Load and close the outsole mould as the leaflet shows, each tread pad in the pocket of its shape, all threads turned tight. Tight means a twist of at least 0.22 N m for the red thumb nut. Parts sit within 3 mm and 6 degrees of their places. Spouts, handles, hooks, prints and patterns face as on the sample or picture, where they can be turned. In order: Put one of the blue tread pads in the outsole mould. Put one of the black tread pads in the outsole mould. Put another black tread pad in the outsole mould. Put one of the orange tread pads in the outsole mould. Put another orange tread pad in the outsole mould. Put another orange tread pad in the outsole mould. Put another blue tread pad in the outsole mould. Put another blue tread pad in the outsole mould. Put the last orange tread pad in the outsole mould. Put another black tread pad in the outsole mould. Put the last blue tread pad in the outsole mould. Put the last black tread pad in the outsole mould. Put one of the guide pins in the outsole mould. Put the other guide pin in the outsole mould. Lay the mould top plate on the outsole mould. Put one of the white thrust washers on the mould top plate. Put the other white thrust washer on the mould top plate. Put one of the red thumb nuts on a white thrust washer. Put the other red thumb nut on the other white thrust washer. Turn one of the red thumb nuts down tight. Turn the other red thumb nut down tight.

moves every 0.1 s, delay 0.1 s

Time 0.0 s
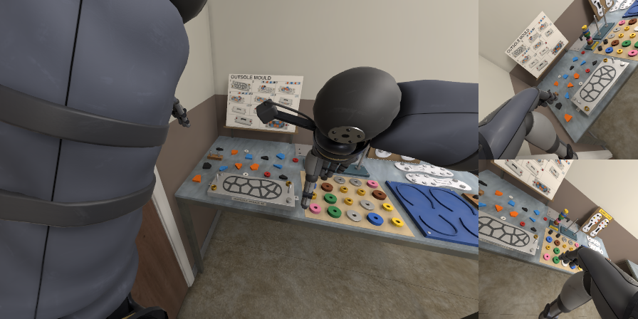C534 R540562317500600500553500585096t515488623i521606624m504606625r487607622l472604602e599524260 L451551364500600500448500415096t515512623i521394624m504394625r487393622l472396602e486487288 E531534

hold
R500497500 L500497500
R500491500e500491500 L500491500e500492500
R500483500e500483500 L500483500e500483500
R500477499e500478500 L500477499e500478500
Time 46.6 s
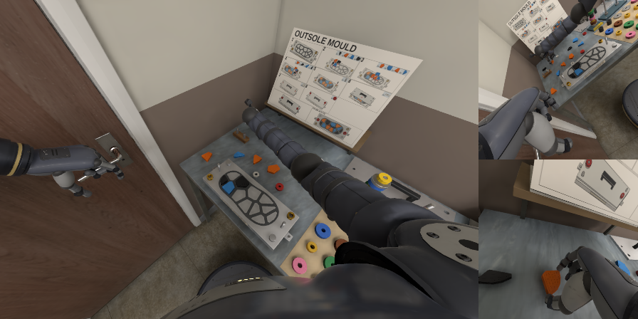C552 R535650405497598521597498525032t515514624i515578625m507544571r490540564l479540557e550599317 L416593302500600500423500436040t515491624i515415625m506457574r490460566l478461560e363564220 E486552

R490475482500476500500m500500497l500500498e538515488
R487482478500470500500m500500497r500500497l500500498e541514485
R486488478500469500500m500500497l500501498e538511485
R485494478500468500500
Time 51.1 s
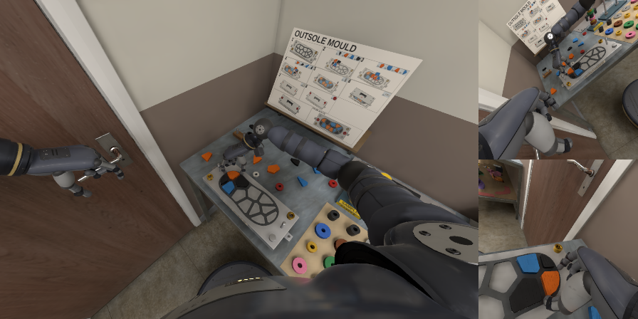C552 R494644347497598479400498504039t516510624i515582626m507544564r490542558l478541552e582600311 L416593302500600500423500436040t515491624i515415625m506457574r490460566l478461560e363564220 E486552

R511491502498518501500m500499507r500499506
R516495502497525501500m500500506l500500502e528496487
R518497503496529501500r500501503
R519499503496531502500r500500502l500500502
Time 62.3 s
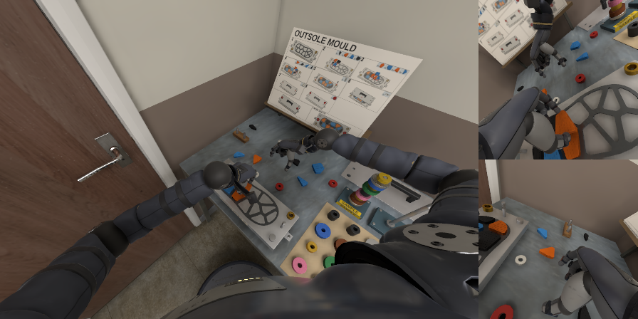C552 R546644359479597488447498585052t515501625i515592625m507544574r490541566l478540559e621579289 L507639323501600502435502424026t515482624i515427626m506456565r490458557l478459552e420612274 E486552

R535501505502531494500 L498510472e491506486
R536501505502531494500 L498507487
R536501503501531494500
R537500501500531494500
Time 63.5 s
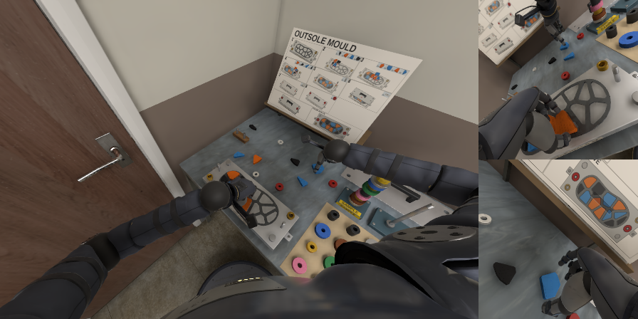C552 R589647358500600502561498579052t515501625i515592625m507544574r490541566l478540559e627575280 L507643312501600501434502425026t515482624i515427626m506456565r490458557l478459552e416616267 E486552

hold
R499500500499500500500
hold
hold
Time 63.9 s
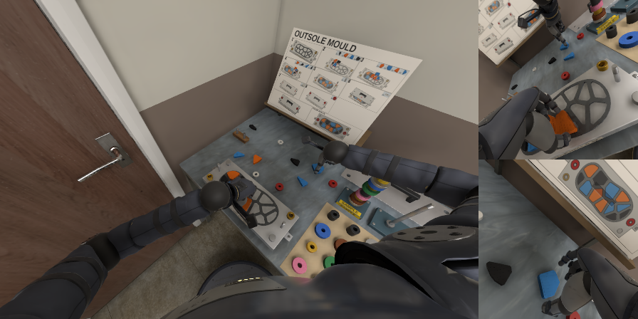C552 R591649358501600501563498577052t515501625i515592625m507544574r490541566l478540559e626576280 L507643312501600501434502425026t515482624i515427626m506456565r490458557l478459552e416616267 E486552

R500507500t500502500i500495500 L501501502500500499500
R500514500t500503500 L501502503
R500513500i500495500 L500505502
R499508500t500503500i500495500 L500508501
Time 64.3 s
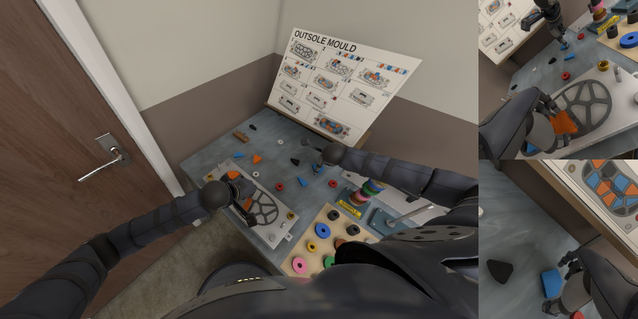C552 R591652358501600501563498577048t515503625i515588625m507544574r490541566l478540559e626578280 L507643313502600501434502425026t515482624i515427626m506456565r490458557l478459552e416616267 E486552

Rt500503500i500495500 L500509500
Ri500495500 L500507499
Rt500503500i500495500
Rt500503500i500495500
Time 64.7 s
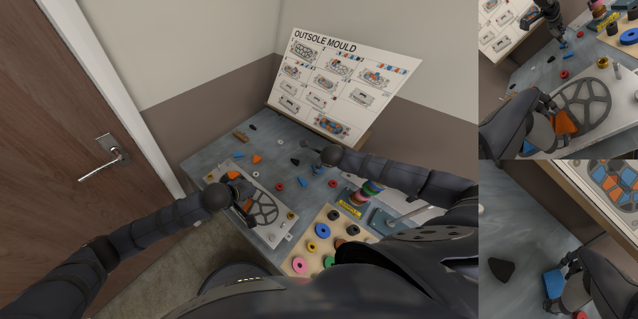C552 R590654358501600501563498577042t515506625i515582625m507544574r490541566l478540559e625579281 L507646313502600502434502425026t515482624i515428626m506456565r490458557l478459552e417616266 E486552

Ri500495500 L500501500
Rt500501500i500497500 Lt499493499
Rt500506500i500494500m500500498r500500498l501500498
Rm500500497r500500497
Rt500508500i500493500m500500497l501500497
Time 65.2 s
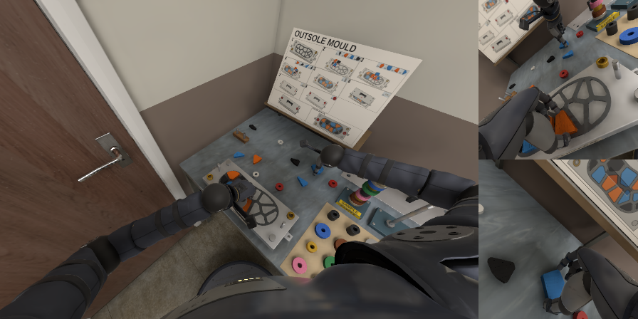C552 R590654358501600501563498577040t515507625i515580625m507544573r490541566l479540559e625579281 L507646313502600501434502425026t515482624i515427626m506456565r490458557l478459552e416617266 E486552

Ri501493499m500500497r500500497
Rm500500497r500500497l500500498
Ri501493499m500500497l500500498
Rt501508500m500500497r500500497l500500498
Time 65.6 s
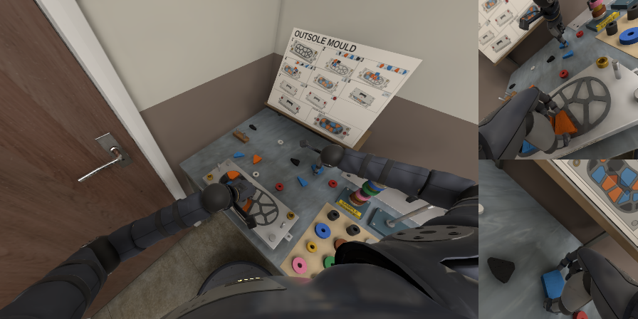C552 R590654358501600501563498577039t515507625i515579625m507544569r490541562l479540556e625579281 L507646313502600501434502425026t515483624i515427626m506456565r490458557l478459552e416617266 E486552

R500498500 Lt501494500i501506499
R498486500500498500500m500500497r500501498l500501498 Lt500498500i500502500
R495473501500494500500 Lt500501500i500499500
R485471504500484500500 Lt500502500i500498500
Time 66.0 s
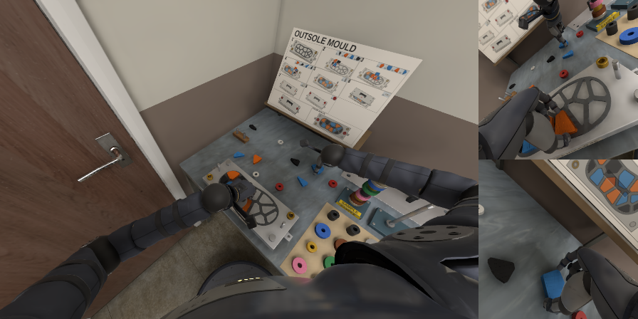C552 R590652358501600501562498578039t515507625i515579625m507544566r490541559l479540554e626578280 L507646313502600501434502425026t515483624i515427626m506456565r490458557l478459552e416617266 E486552

R477475506500474500500m500501499r499501499l500501499 L500499500t500503500i500496500
R473483506500469500500 L500494500t500504500i500496500
R472489505500468500500 L498488501t500507500i500491500m500501504r500502503l500502502
R472493504500467500500 L490484504t500504500m500500506r500502504l501502503
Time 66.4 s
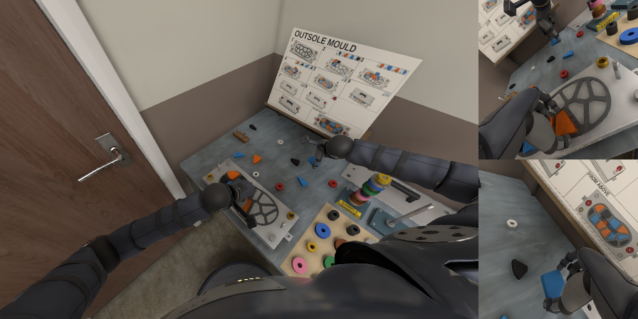C552 R582641360501600501533498594039t515507625i515579625m507544564r490542558l478541552e628572280 L507646313502600501434502425031t515486624i515424626m506456565r490458557l478459552e417616266 E486552

R473496503500467500500 L479482508m500501507r500501503l501502503
R473498502501467501500 L466482513m500500505r500500502l500500505
R473499501500467501500 L457483516499501501500m500500503r500500502l500500503
R475500499500468500500 L453482518m500500502l500500503
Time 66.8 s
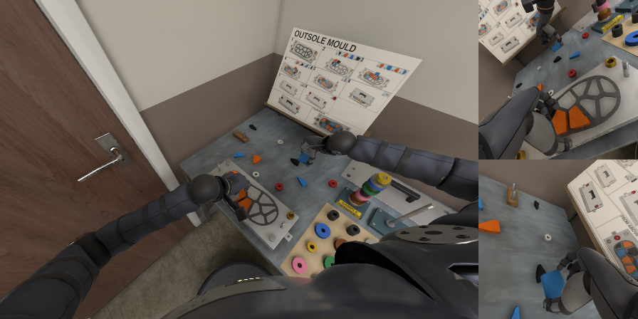C552 R570639362500600502485498599039t515507625i515579625m507545564r490542558l478541552e628570280 L498638316502600502434502425038t514490624i515416626m506457572r490459561l479461556e410612267 E486552

R475500499500467500500 L453481518i500501500r500500502
R476500498500467500500 L457484516r500500502
R476500497500467500500 L463488514499500501500r500500502
R477500495500467500500 L471494511r500500502
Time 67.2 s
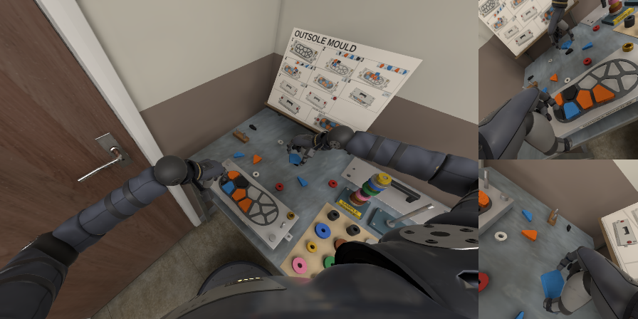C552 R559639361499600501441499580039t515508625i515579625m507545564r490542558l478541552e626572284 L479631324501600501433501426038t515490624i515417626m506457574r490459564l478461559e396604265 E486552

R477500494500467501500 L479497508
R477500492500467501500e487511516 L489499504
R478500491500466500500
R479499491501466500500
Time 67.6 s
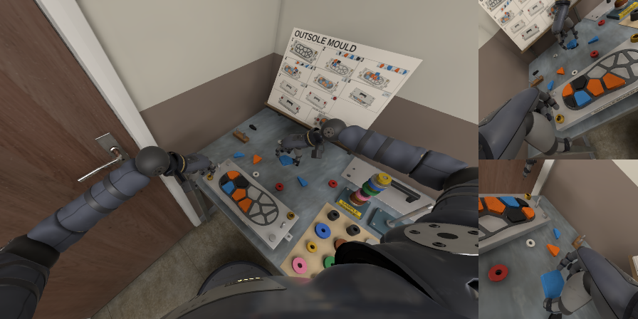C552 R550639359498600501413498549039t515508625i515579625m507545564r490542558l478541552e621577290 L470629327500600500433500426038t515490624i515417626m506457574r490459565l478461559e391600263 E486552

R479500490500467500500
R479500489500467500500
R479500487500467500500
R480500486500467500500
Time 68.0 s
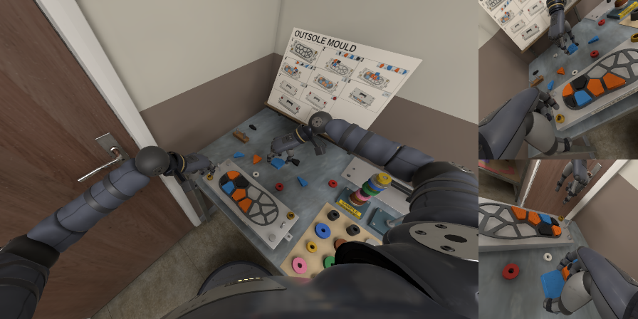C552 R540639354498600500400498495039t515508625i515579625m507545564r490542558l478541552e613583298 L470629327500600500433500426038t515490624i515417626m506457574r490459565l479461559e391600263 E486552

R481500485500467500500
R482500485500468499500
R482500484500468499500
R482500482500467500500e476502518
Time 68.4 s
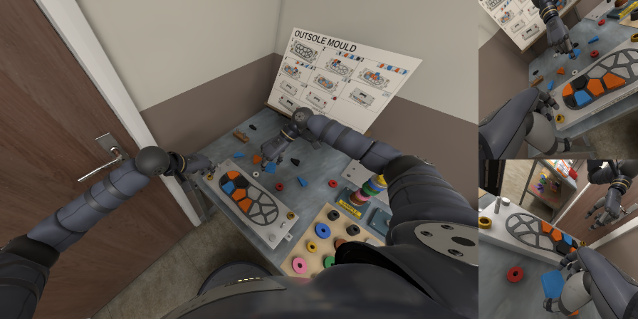C552 R532639349498600499411498454039t515508625i515579625m507545564r490542558l478541552e603587306 L470629327500600500433500426038t515490624i515417626m506457574r490459565l479461559e391600263 E486552

R483500481500467500500
R483499480500468500500
R483499478500468500500
R484500477500468499500
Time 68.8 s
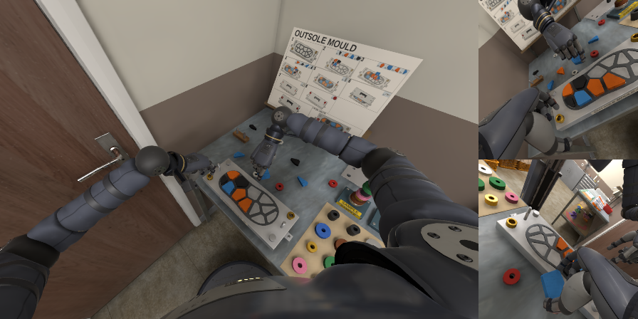C552 R524639340499600499449499414039t515508625i515579625m507545564r490542558l478541552e592588313 L470629327500600500433500426038t515490624i515417626m506457574r490459565l479461559e391600263 E486552

R485500477500468499500e475500512
R485502477499469500500e478491514
R487503477499471500500e481484516
R491506482500478500500e485490511
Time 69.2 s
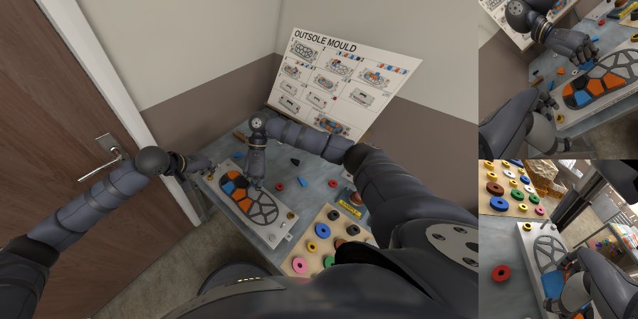C552 R518640331500600499488499401039t515508625i515579625m507545564r490542558l478541552e582588318 L470629327500600500433500426038t515490624i515417626m506457574r490459565l479461559e391600263 E486552

R494508488500486500500 L500500500
R497506494500493500500
hold
hold
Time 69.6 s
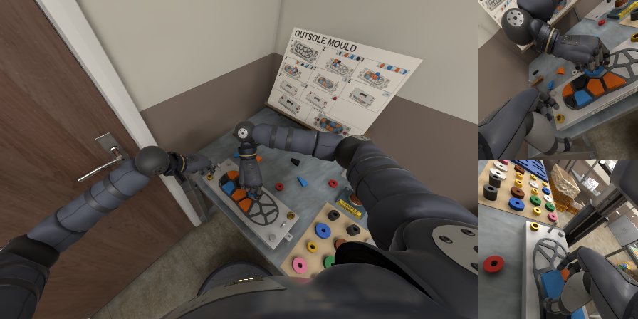C552 R515642325500600499518499402039t515508625i515579625m507545564r490542558l478541552e578586321 L470629327500600500433500426038t515490624i515417626m506457574r490459565l479461559e391600263 E486552

hold
R501500497499501499500
R502502495
R502505497499501499500
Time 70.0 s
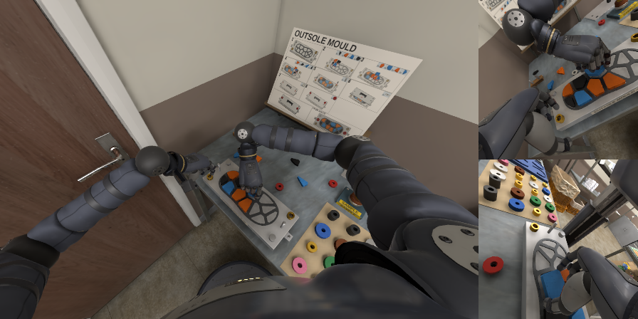C552 R515643324501600498518498402039t515508625i515579625m507545564r490542558l478541552e577586321 L470629327500600500433500426038t515490624i515417626m506457574r490459565l479461559e391600263 E486552

R501508499
R500508500
R500506500
R500503500
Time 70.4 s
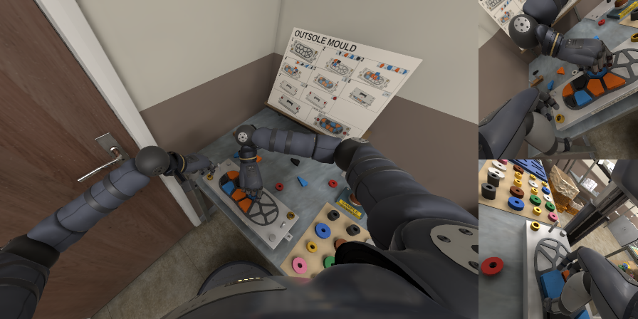C552 R515646323502600497517497401039t515508625i515579625m507545564r490542558l478541552e577587320 L470629327500600500433500426038t515490624i515417626m506457574r490459565l479461559e391600263 E486552

hold
hold
Le495491503
Le488478507
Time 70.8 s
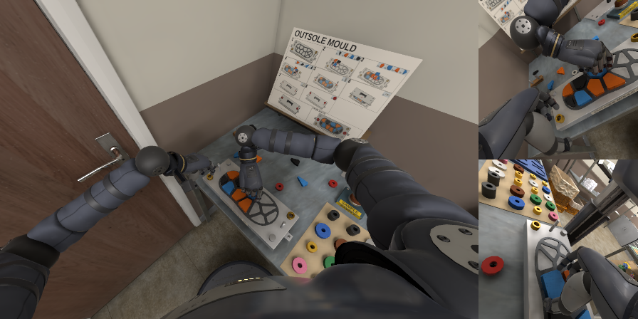C552 R515646323502600497517497401039t515507625i515578625m507545564r490542558l478541552e577588320 L470629327500600500433500426038t515490624i515417626m506457574r490459565l479461559e391600263 E486552

Le485470510
Le486468511
Le488467511
Le490467511
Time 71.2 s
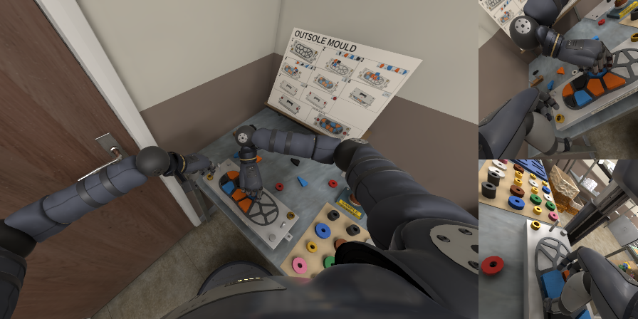C552 R515646323502600497517497401039t515507625i515578625m507545564r490542558l478541552e577588320 L470629327500600500433500426038t515490624i515417626m506457574r490459565l479461559e386589267 E486552

Le493467511
Le495467511
Le497466511
Le500468511
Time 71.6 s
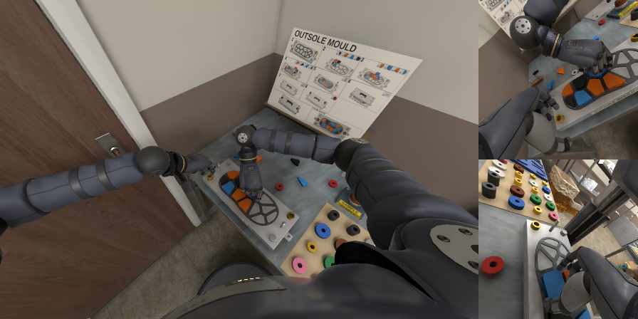C552 R515646323502600497517497401039t515507625i515578625m507545564r490542558l478541552e577588320 L470629327500600500433500426038t515490624i515417626m506457574r490459565l479461559e382575272 E486552

Le501469510
Le501477507
hold
hold
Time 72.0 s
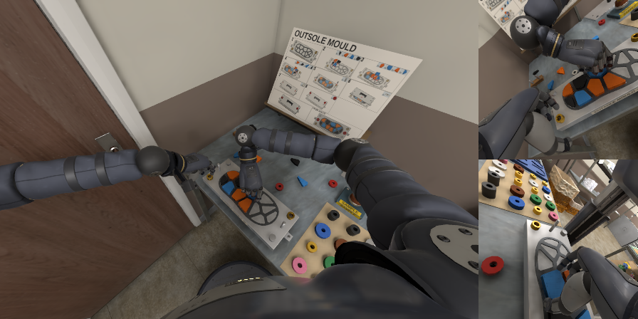C552 R515646323502600497517497401039t515507625i515578625m507545564r490542558l478541552e577588320 L469629327500600500433500426038t515490624i515417626m506457574r490459565l479461559e382562276 E486552

hold
Rt501504500i500496500 Lt500503500i500496500
Rt500501500i500499500 L501499501
R500500500500499500500t500499500i500501500 L507496509502504502500
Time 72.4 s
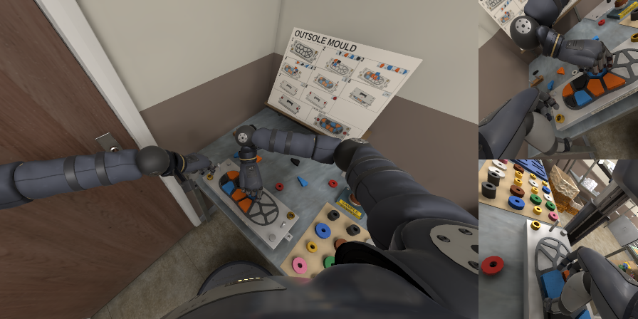C552 R515646323502600497517497401040t516507625i515579625m507545564r490542558l478541552e577588320 L470629327500600500433500426040t515491624i515415626m506457574r490459565l479461559e382562276 E486552

R500498500t500497500i500503500 L513493520504510503500
R500493500500500500500t500496500i500504500 L521495532506517505500
R502487498500501500500t500493500i500510500m500500502r500499502l500499501 L527498541507521506500
R508481490t500495500i500509500m500499505r500500503e514484502 L531499545509524505500
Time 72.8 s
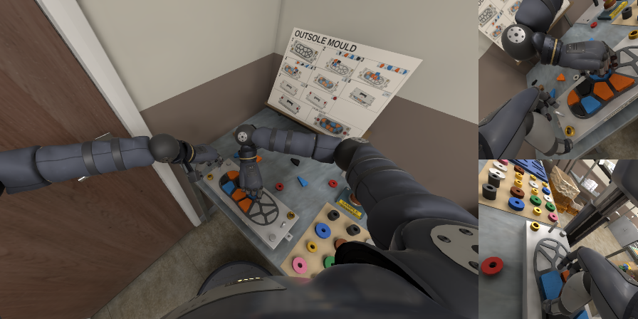C552 R515644323502600497517497402045t515504625i515582625m507545564r490542558l478541552e578587321 L476627338495600507421500439042t515493624i515413626m506457574r490459565l479461559e389559282 E486552

R515477479t500499500i500507500m500500506r500500504l501498503e524479500 L531500547510525505500
R521472468501500501500t500503500m500500506r500500504l501498503e532482494 L531502547511525504500
R525467462m500500505r500500503l501498503e536484490 L530506547511524503500
R527462461l501499503e535484488 L528516545511523502500
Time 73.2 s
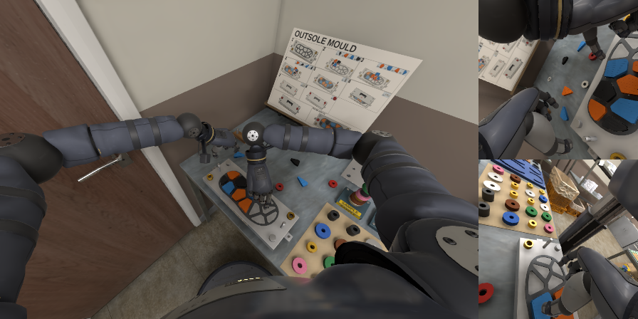C552 R522634313501600499517499402051t515502625i515591625m507544571r490541562l479539555e586581320 L489628359494597522404501471043t515493624i515413626m506457574r490459565l479461559e406559295 E486552

R526461462500500500500m500499502r500500502l500500502 L525527541510522501500
R524467465l500500502 L519536532508517500500
R522474468500501500500 L513541522506512500500
R518484473500501500500r500499501l500500501 L506537511504507500500
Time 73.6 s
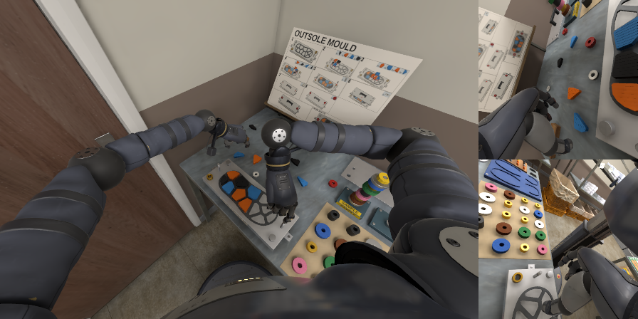C552 R532620299500600500517500402050t515503625i515591625m507543574r490541565l479538558e600574314 L499637374500594534400501497043t515493624i515413626m506457574r490459565l479461559e426574300 E486552

R513492479500500500500l500501501 L502528503
R507497489r500499501 L499515501
L499505500
R500500500
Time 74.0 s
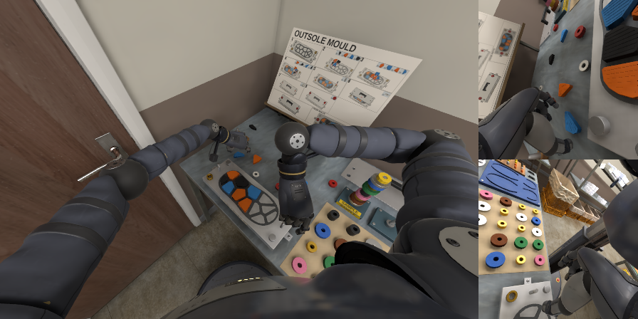C552 R538615290500600501517501401050t515503625i515591625m507543574r490540566l478539559e607571310 L501649377503593537400502504043t515493624i515413626m506457574r490459565l479461559e436582299 E486552

hold
L500501500t500496500i500502500
L500507500t500495500i500503500
L500513499
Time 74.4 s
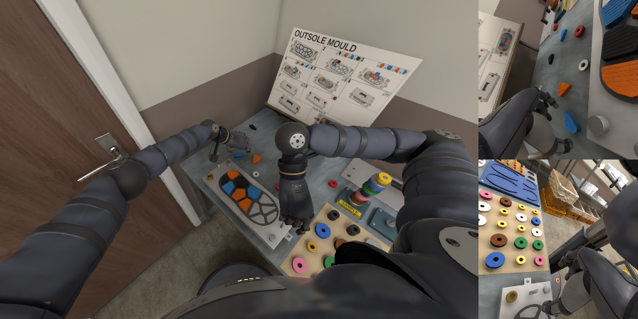C552 R538615290500600500517500401050t515503625i515591625m507543574r490540566l478539559e607571310 L501649377503593537400501503041t515491624i515414626m506457574r490459565l479461559e436583299 E486552

L500513499t500496500i500503500
L500508500i500503500
L500503500t500497500i500503500
Lt500497500i500504500
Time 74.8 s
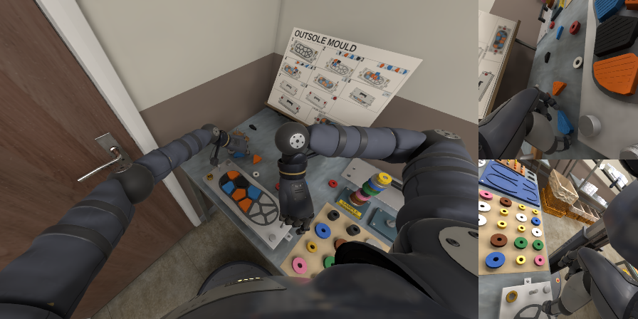C552 R538615290500600500517500401050t515503625i515591625m507543574r490540566l478539559e607571310 L501654377503593537400501503034t514487624i515418626m506457574r490459565l479461559e439585298 E486552

Lt501497500i500504500
Lt501496500i500505500
Lt500501500i500501500
Lt500496499i500505499m500500499
L500497500t500493499i501507499m500500497r500500497l501499498
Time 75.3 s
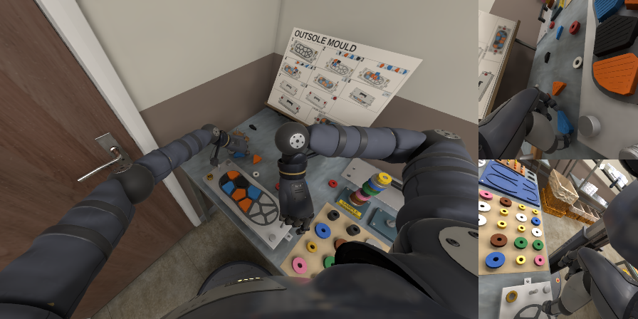C552 R538615290500600500517500401050t515503625i515591625m507543574r490540566l478539559e607571310 L501654377503593537400501503031t515485625i515421626m506457574r490459565l479461559e439585298 E486552

L500485498500502500500
L500473494500505500500t500492499i501507499m500500497r500500497l501500497e483484505
L501469484500515500500m500500497r500500497l500500498
L503473473500526500500m500500497l500500498
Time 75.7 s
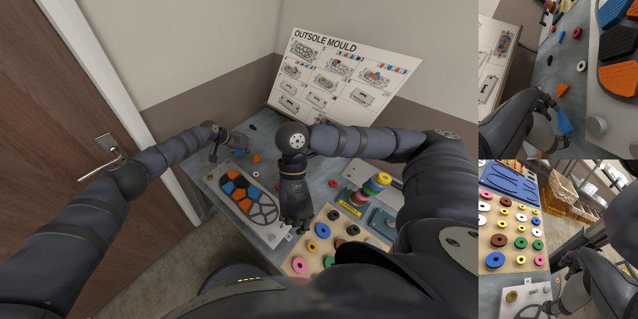C552 R538615290500600500517500401050t515503625i515591625m507543574r490540566l478539559e607571310 L501648376504593537400501507029t515484624i515422625m506457571r490459563l479460557e435582299 E486552

L505482468500532500500m500500497r500500497l500500498
L505490467500533500500
R500500500 L506496466499533500500m500500497r500499498l500499498e506499501
L506499466499533500500e510498502
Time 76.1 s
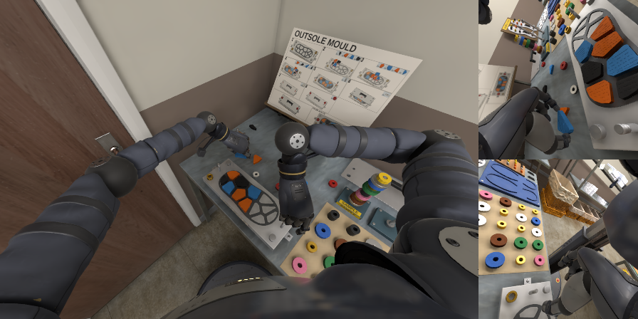C552 R538615290500600500517500401050t515503625i515591625m507543574r490540566l478539559e607571310 L503640363519593533412501547029t515484624i515422625m506456567r490460560l479461554e431580299 E486552

L506501466499534500500e514498502
L506501466499534500500m500499499r499499498l500499499
L507500466499534500500
L506501466499533500500
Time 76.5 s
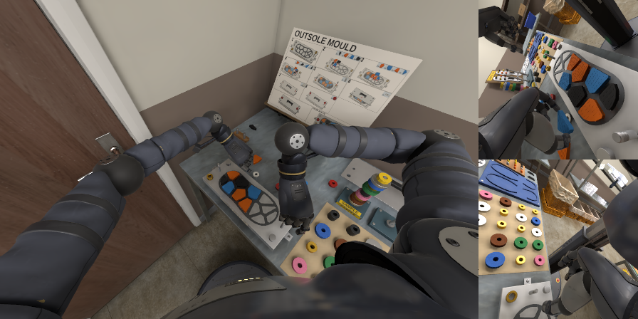C552 R538615290500600500517500401050t515503625i515591625m507543574r490540566l478539559e607571310 L506639349532593520445501583029t515484624i515422625m506456565r490458558l478459553e435579300 E486552

L506501467499533500500
L507501467500533500500e520497503
L507500467500533501500e519495502
L507500467500533501500e518496501
